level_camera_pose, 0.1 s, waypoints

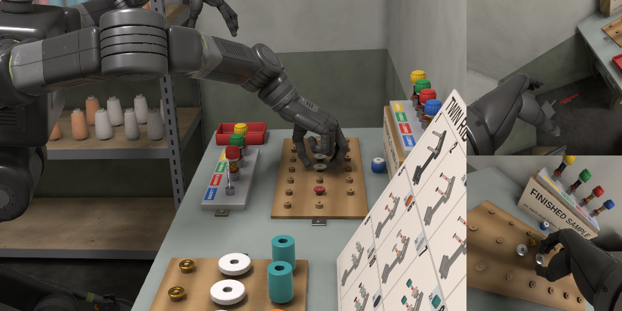R 135 478 1081, 4 100 -1, 97 -4 -23, 34, tips 15 23 124, 24 71 125, 7 71 125, -10 40 66, -21 40 59. L -79 312 1563, 0 100 0, -99 0 -12, 96, tips 15 12 123, 21 -106 124, 4 -106 125, -13 -107 122, -28 -104 102. Base. Camera 508, -3 39 92, 100 7 0
R534619520504600499597496477034t500500500i500500500m500500500r500500500l500500500 L480578641500600500401500488096t500500500i500500500m500500500r500500500l500500500 B500500500

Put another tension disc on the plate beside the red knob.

R534621520504600499597496477033r500501499
